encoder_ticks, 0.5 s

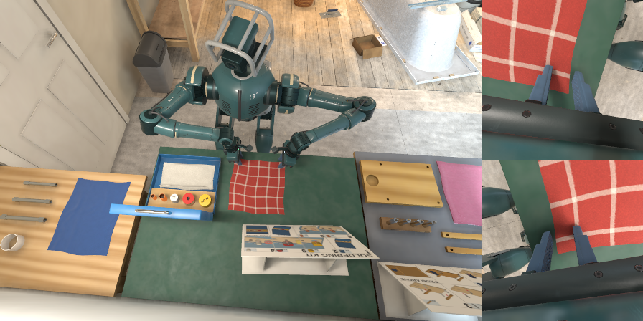R joints 107 22 -101 119 -80 64 3, 326 22 856, -1 25 -97, 100 3 0, 30. L joints 126 72 -124 135 -75 70 -31, 319 219 856, 2 -26 -97, -100 -3 -1, 30. Torso joints 259. Base. Camera 848 110 1899, -44 -7 -89, -13 99 -1
3261,2295,897,3407,1143,2775,2086,30,3484,2870,635,3586,1194,2841,1699,30,259,0,0,2048

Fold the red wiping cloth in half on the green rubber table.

3256,2295,895,3404,1144,2774,2082,0,3477,2868,633,3586,1187,2836,1700,0,258,0,0,2048
